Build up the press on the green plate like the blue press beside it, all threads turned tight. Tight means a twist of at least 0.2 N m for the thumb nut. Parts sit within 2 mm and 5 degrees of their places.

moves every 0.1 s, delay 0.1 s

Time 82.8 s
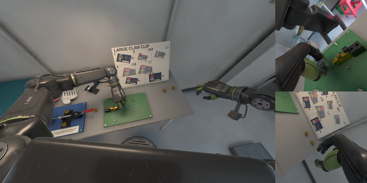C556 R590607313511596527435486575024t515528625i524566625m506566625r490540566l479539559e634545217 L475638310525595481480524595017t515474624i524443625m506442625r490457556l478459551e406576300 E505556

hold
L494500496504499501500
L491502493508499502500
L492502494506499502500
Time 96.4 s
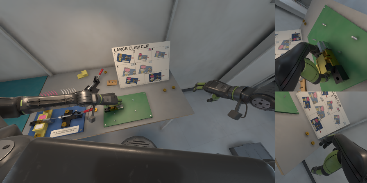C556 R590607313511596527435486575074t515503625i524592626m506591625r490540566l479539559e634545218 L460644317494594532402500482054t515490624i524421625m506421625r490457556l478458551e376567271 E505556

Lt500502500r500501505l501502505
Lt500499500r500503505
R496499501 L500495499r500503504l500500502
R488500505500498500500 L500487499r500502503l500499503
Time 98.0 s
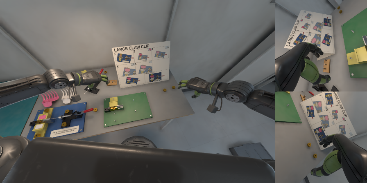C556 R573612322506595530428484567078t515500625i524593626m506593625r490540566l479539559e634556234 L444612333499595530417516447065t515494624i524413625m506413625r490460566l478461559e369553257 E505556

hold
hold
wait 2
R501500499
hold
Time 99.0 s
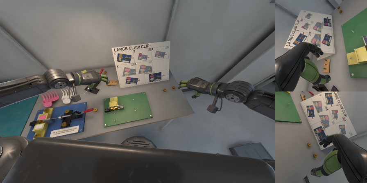C556 R573612322506595530428483567078t515500625i524593626m506593625r490540566l479539559e634556234 L444612333499595530417516447065t515494624i524413625m506413625r490460566l478461559e369553257 E505556

B507519510
B510530515
B513539520
B516546525
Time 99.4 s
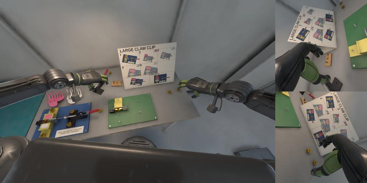C556 R572612322505595530428483567078t515500625i524593626m506593625r490540566l479539559e635556233 L443612333499595530417516447065t515494624i524413625m506413625r490460566l478461559e370553257 E505556

B518553528
B519557530
B520561532
B521562533
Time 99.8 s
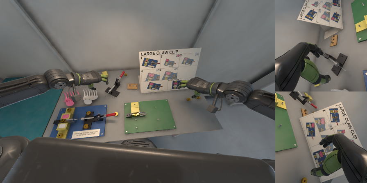C556 R573612322506595530428483567078t515500625i524593626m506593625r490540566l479539559e637556230 L444612333499595530417516447065t515494624i524413625m506413625r490460566l478461559e372553256 E505556

B521562533
B520560532
L500499498 B519557530
B517552527
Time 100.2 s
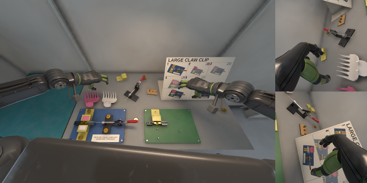C556 R573612321506595529428484567078t515500625i524593626m506593625r490540566l479539559e638556230 L444612333500595530417516447065t515494624i524413625m506413625r490460566l478461559e373553256 E505556

B515545524
B513537520
B510528515
B507519510
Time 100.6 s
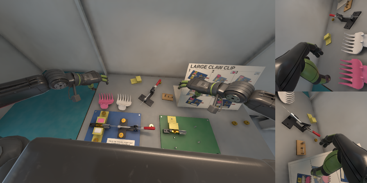C556 R574612321506595530428484567078t515500625i524593626m506593625r490540566l479539559e637556231 L444612333500595530417516447065t515494624i524413625m506413625r490460566l478461559e372553256 E505556

B503508504
hold
R503499498
hold
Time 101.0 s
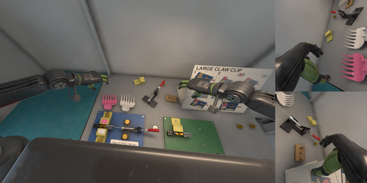C556 R574612321506595530428484567078t515500625i524593626m506593625r490540566l479539559e635556232 L445612332500595530417516447065t515494624i524413625m506413625r490460566l478461559e370553256 E505556

hold
hold
hold
hold
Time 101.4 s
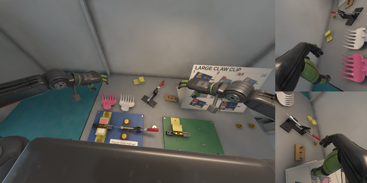C556 R573612322506595530428484567078t515500625i524593626m506593625r490540566l479539559e634556233 L444612333499595530417516447065t515494624i524413625m506413625r490460566l478461559e369553256 E505556

hold
R494501504500502500500
R485504511499504500500
R471508522497507499500
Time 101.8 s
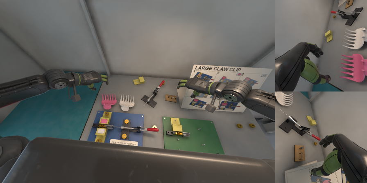C556 R571613323506595529429484569078t515500625i524593626m506593625r490540566l479539559e634557235 L444612333499595530417516447065t515494624i524413625m506413625r490460566l478461559e369553257 E505556

R460511531497510498500
R454512536497511498500
R452512537497512498500
R451512537497512498500
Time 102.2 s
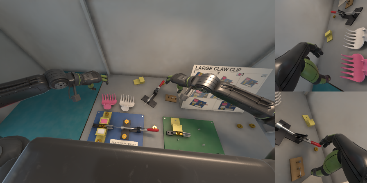C556 R555618337512597523440489579078t515500625i524593626m506593625r490540566l479539559e626571256 L444612333499595530417516447065t515494624i524413625m506413625r490460566l478461559e369553256 E505556

R452513536498512497500
R452513536498512497500e445518551
R452513536498512497500
R452513537499512497500
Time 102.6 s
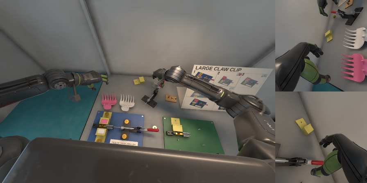C556 R534624353519597516455494589078t515500625i524593626m506593625r490540566l479539559e605583280 L444612333499595530417516447065t515494624i524413625m506413625r490460566l478461559e369553256 E505556

R453513536499512497500
R455513535499511496500
R458512533499510496500
R469508524500508498500
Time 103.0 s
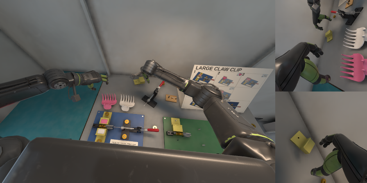C556 R514630368526596509471499596078t515500625i524593626m506593625r490540566l479539559e576585295 L444612333499595530417516447065t515494624i524413625m506413625r490460566l478461559e370553256 E505556

R482505514500505499500
R493502507
R498500502
R500499500501500500500
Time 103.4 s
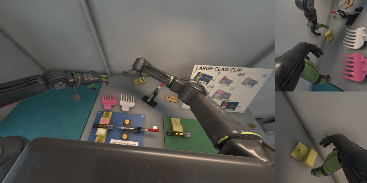C556 R507632374528596506477500597078t515501625i524593626m506593625r490540566l479539559e560584299 L444612332500595530417516447065t515494624i524413625m506413625r490460566l478461559e370553256 E505556

hold
hold
hold
R501506499t500503500i500496500m500495500
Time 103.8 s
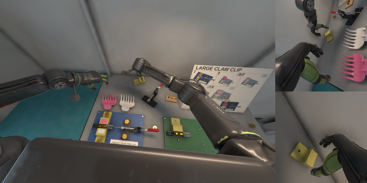C556 R507632374528596507477500597078t515501625i524593626m506593625r490540566l479539559e560584299 L444612333500595530417516447065t515494624i524413625m506413625r490460566l478461559e370553256 E505556

R501514499e496502499
R501522499t500503500i500496500m500495500
R500526500500500500500t500503500i500497500
R500524499t500501500i499500500
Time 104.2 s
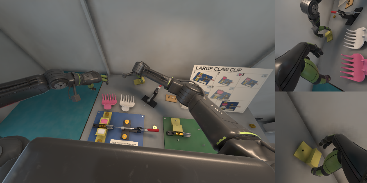C556 R507639375529596507477500597070t515503625i524589626m506588625r490540566l479539559e558585298 L444612333500595530417516447065t515494624i524413625m506413625r490460566l478461559e370553256 E505556

R500517498t500506500i499498500m500497500r500500499l500501499
R501507499t500501500i499500500m500499500r499500500l500501500
R502502499t500505500i500497500m500497500r500500499l500500499
Rt500499500i501500500m500501500r500500501l500500501
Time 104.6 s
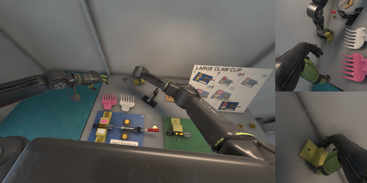C556 R507646375529596507477500597065t515507625i523588626m506586625r490540566l479540559e556588297 L444612332500595530417516447065t515494624i524413625m506413625r490460566l478461559e370553256 E505556

hold
Rm500502500
hold
hold
R502498498
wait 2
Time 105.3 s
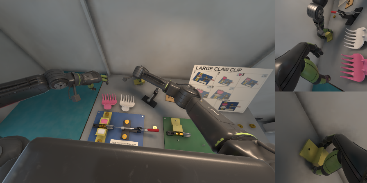C556 R507646374529596507477500597066t515506625i524587626m506587625r490540566l479539560e556588296 L444612333500595530417516447065t515494624i524413625m506413625r490460566l478461559e370553256 E505556

hold
Rt500503500i500496500m500495500
hold
Rt500504500i500496500m500495500
Rt500503500i500496500m500495500
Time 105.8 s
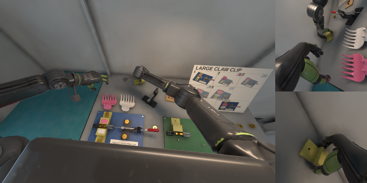C556 R507646374529596507477500597061t515508625i524585626m506584625r490540566l479539560e557588296 L444612333500595530417516447065t515494624i524413625m506413625r490460566l478461559e370553256 E505556

Rt500503500i500495500m500495500
Rt500503500i500495500m500495500
Rt500504500i500495500m500499500
Rt500499500i500495500m500501500
Rt500501500i500499500m500498500
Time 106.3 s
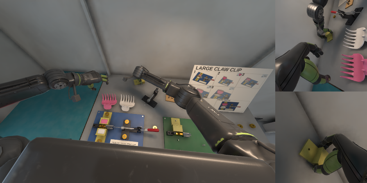C556 R507646374529596507477500597052t515512625i524579626m506579626r490540566l479539560e556588296 L444612332500595530417516447065t515494624i524413625m506413625r490460566l478461559e370553256 E505556

Rt500507499i499497499m500495499r500500498l500500498
Rt501513498i499495499m500493498r500500497
Rt501514498l501500497
R501497499t501514498i499493499m500493498r500500497
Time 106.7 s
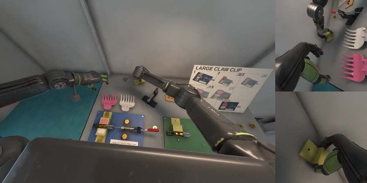C556 R507646374529596507477500597051t515512625i524578625m506578625r490540565l478539559e556588296 L444612332500595530417516447065t515494624i524413625m506413625r490460566l478461559e370553256 E505556

R501489499t500514499m500492499r500500497l501501498
R502478498500499501500r500500497l501500498
R507464489500494502500r500500497l500500498
R515456478501488504500e548491499
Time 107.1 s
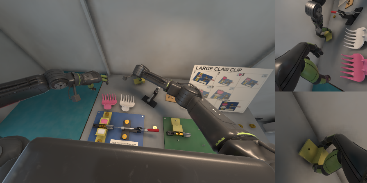C556 R507643374528596507477500597049t515513624i523577625m507577625r490540562l479540556e558587297 L444612332500595530417516447065t515494624i524413625m506413625r490460566l478461559e370553256 E505556

R524459465502481506500r500500497l500500498
R531469454502476506500
R534475448502473506500r500501498l500501498
R534477447503471505500
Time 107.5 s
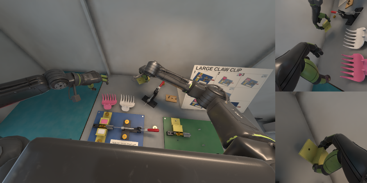C556 R516626361519597516453495588049t515513624i523577625m507577626r491540558l479540553e584585292 L444612332500595530417516447065t515494624i524413625m506413625r490460566l478461559e370553256 E505556

R534483445503470503500
R534489444502470500500i500493499r499501499l500501499e558476457
R535497444501470498500e550472456
R535503444501471496500
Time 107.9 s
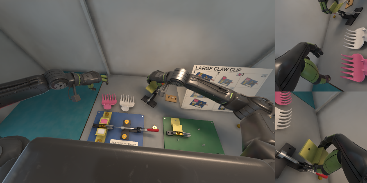C556 R529619338506596525420490559049t515513624i524577625m507577626r490541557l478541552e612579275 L444612333500595530417516447065t515494624i524413625m506413625r490460566l478461559e369553256 E505556

R534507445501472494500r500501499
R532509449500473494500
R525507460500479495500
R516505474500486497500
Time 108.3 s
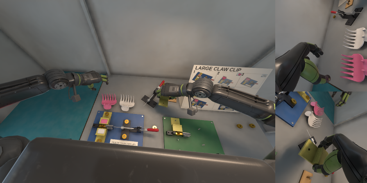C556 R543622316503596529402496522049t515513625i524577625m507577626r490542556l478542551e627568256 L444612333500595530417516447065t515494624i524413625m506413625r490460566l478461559e369553256 E505556

R507503486499493498500
hold
R501499499
hold
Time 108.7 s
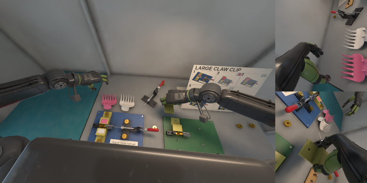C556 R547624309502596529400500509049t515513625i524577625m507577626r490542556l478542551e630566250 L444612333500595530417516447065t515494624i524413625m506413625r490460566l478461559e369553257 E505556

hold
B494498500
B482495500
B468491499
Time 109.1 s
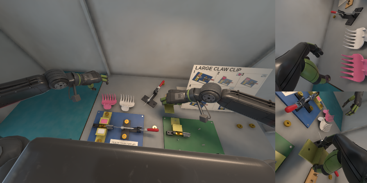C556 R548624308503596529400500509049t515513625i524577625m507577626r490542556l478542551e630565249 L444613333500596530417516447065t515494624i524413625m506413625r490460566l478461559e369553255 E505556

B456487499
B447484498
B442483498
B442484498
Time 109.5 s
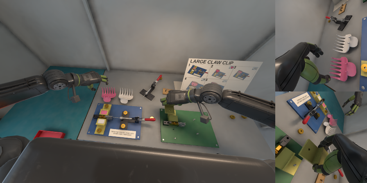C557 R548623307503596529400500509049t515513625i524577625m507577626r490542556l478542551e631565244 L444612331500596530417516447065t515494624i524413625m506413625r490460566l478461559e370553251 E505556

R499500503 L500501503 B445484499
B451486499
B460488499
B471492499
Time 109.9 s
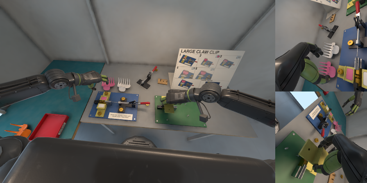C556 R548623309502596529400500509049t515513625i524577625m507577626r490542556l478542551e630566252 L444612333499595530417516447065t515494624i524413625m506413625r490460566l478461559e369553258 E505556

B484495500
hold
hold
hold
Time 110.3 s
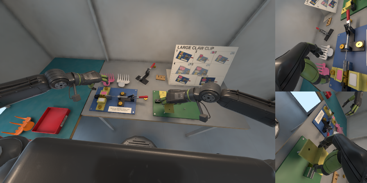C556 R548623310502596529400500509049t515513625i524577625m507577626r490542556l478542551e629566253 L444612334499595530417516447065t515494624i524413625m506413625r490460566l478461559e369553259 E505556

hold
hold
hold
hold
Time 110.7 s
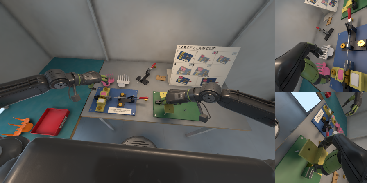C556 R548624309503596529400500509049t515513625i524577625m507577626r490542556l478542551e630566250 L444612333500596530417516447065t515494624i524413625m506413625r490460566l478461559e369553256 E505556

hold
hold
hold
R500504499
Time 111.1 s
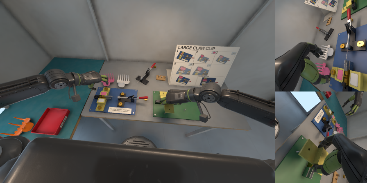C556 R548624309503596529400500509049t515513625i524577625m507577626r490542556l478542551e630566250 L444612333500595530417516447065t515494624i524413625m506413625r490460566l478461559e369553256 E505556

R499511499
R498520500
R498526501
R499523501
